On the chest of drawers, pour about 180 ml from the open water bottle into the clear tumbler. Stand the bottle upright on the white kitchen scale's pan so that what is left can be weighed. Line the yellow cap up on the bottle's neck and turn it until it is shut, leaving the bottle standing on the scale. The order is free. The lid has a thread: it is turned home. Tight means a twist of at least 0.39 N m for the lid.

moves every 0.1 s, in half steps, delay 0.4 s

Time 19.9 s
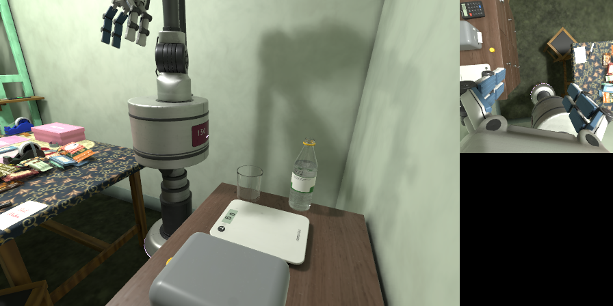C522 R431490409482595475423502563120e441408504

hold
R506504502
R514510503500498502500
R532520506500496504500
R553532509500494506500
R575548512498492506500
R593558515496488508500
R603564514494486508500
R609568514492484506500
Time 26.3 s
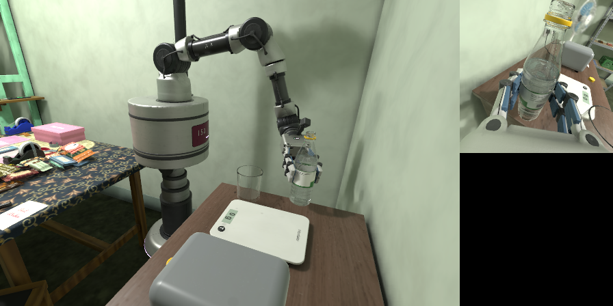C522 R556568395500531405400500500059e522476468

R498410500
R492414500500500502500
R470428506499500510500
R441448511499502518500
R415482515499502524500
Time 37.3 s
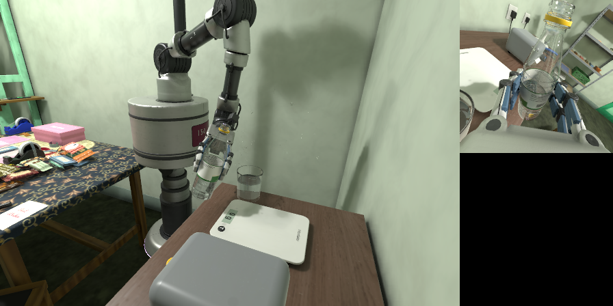C522 R490564386490529405404472501059e503463444

R493532474501500488500
R500534492500500494500
R500526500
R500520502
R500516500
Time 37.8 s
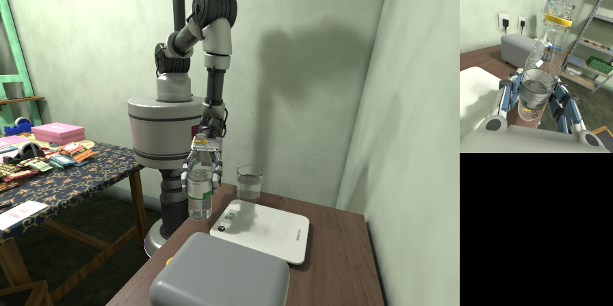C522 R485568371498531405400498502059e489466430

hold
hold
hold
R500500500500500500521
hold
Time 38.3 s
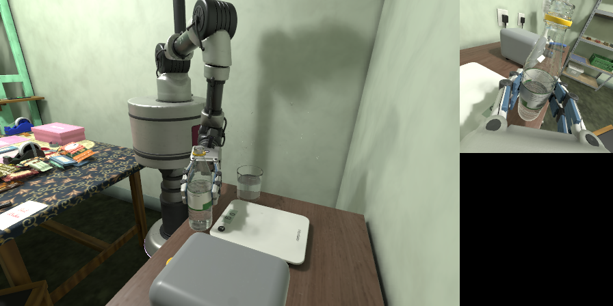C522 R485575370499530405400500501059e489473427

hold
hold
hold
hold
R500496504
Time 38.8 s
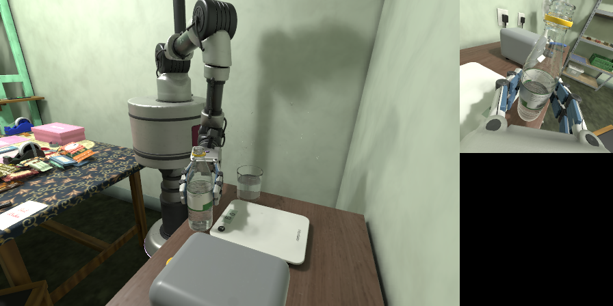C522 R485575370499530405400500501070e489473427

R501488512
R502474526
R500460542
R501444556
R502430566500502498500
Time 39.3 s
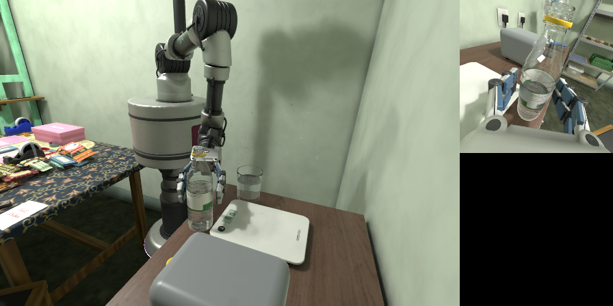C522 R485574371499531405400500501080e489472428

R499414550503510490500
R493402514511526477500
R489392479516540465500
R485392455518552457500
R487392441515558453500
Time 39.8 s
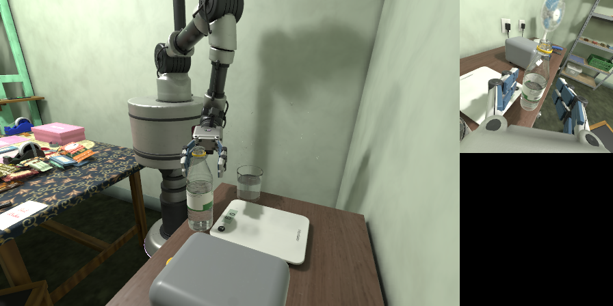C522 R485558385497532405400503504080e493456439

R488392435513562451500
R488404431511568447500
R488426425513572441500
R486462423514574435500
R486500425518570433500
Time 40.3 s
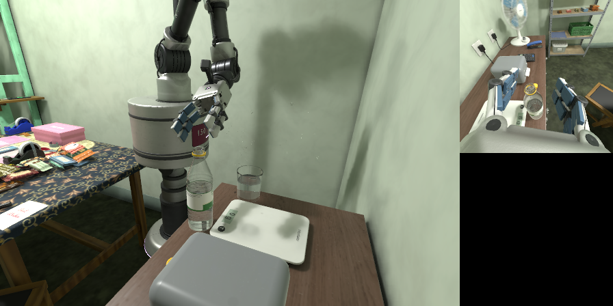C522 R482533375474548416416531544080e478429454

R488534429520566435500
R490560432524562436500
R492578438527558442500
R491588442531556446500
R491592448531554452500
